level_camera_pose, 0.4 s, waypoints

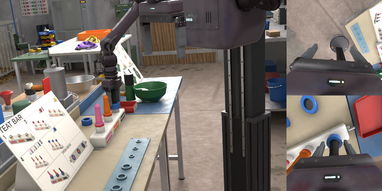R -194 532 1770, 0 100 -1, 50 0 86, 63. L 37 157 913, 0 100 0, -64 0 77, 110. Base. Camera 639, -3 28 96, 100 9 0
R452633692500600499550500586063 L509539478500600500436500577110 B500500500

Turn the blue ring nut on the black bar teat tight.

R452633693501600500463500593063
